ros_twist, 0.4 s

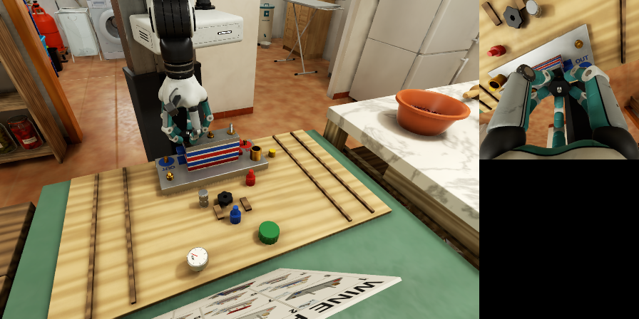R 427 -157 142, 0 0 -100, -100 4 0, 37, tips 0 -27 146, 26 -8 146, 16 22 146, -15 21 146, -24 -8 146. Base. Camera 914 -370 481, -61 48 -63, 60 80 3

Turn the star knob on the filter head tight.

twist: {linear: {x: 0.003, y: 0.000, z: -0.002}, angular: {x: -0.01, y: -0.01, z: 1.17}}
gripper: {position: 0.042}
thumb: {thumb_x: 0.000, thumb_y: 0.000, thumb_z: 0.000}
index: {index_x: 0.002, index_y: -0.001, index_z: 0.000}
middle: {middle_x: 0.001, middle_y: 0.003, middle_z: 0.001}
ring: {ring_x: -0.002, ring_y: 0.003, ring_z: 0.001}
little: {little_x: -0.007, little_y: -0.003, little_z: 0.001}
cmd_vel: {linear: {x: 0.000, y: 0.000}, angular: {z: 0.000}}
